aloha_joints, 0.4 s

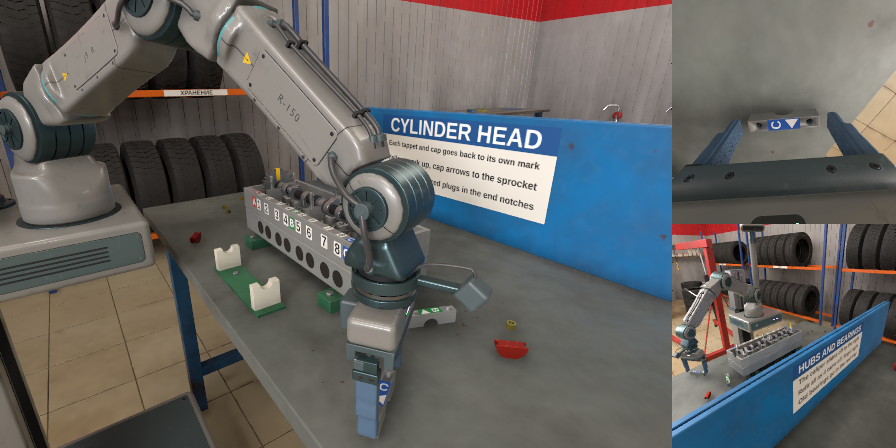R joints 62 60 -7 71 8 49 -15, 318 -587 831, 0 -1 -100, -83 -56 0, 100. Torso joints 544. Base. Camera 78 -841 1156, 54 77 -34, 82 -57 -1
[1.084, 1.048, -0.130, 1.231, 0.147, 0.863, -0.262, 0.91, 0.544, 0.000, 0.000, 0.000]

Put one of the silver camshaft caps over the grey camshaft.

[1.085, 1.064, -0.128, 1.228, 0.149, 0.848, -0.263, 0.91, 0.544, 0.000, 0.000, 0.000]
